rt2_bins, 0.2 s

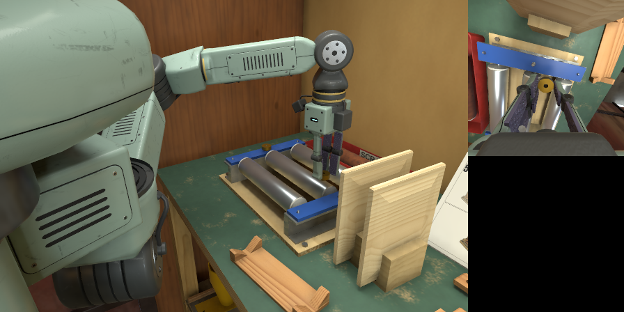R 692 -34 139, -1 0 -100, -99 13 1, 28. Base. Camera 104 -343 477, 65 64 -42, 68 -73 -6

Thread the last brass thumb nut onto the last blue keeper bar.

0 142 110 119 128 128 162 253 128 128 128
